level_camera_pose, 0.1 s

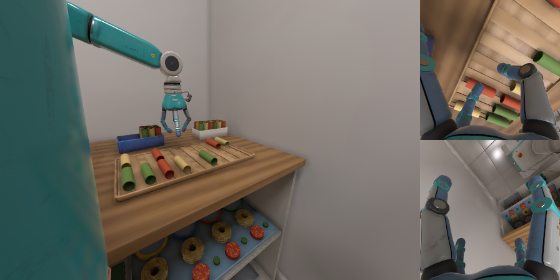R 400 -128 6, 0 100 0, -64 0 77, 126, tips 0 -73 123, 72 0 123, 0 72 123, -72 0 123. L -124 117 513, 1 100 7, 96 -3 28, 33, tips 0 23 123, 96 0 108, 0 -23 123, -96 0 109. Base. Head 50 17. Camera 219, 0 30 96, 100 0 0
R600468252500600500436500577126t500500500i500500500m500500500r500500500 L469529378501600507596497528033t500500500i500500500m500500500r500500500 B500500500 E500500

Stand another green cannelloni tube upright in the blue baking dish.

L482532372503600500591497542033t500499500 E499500
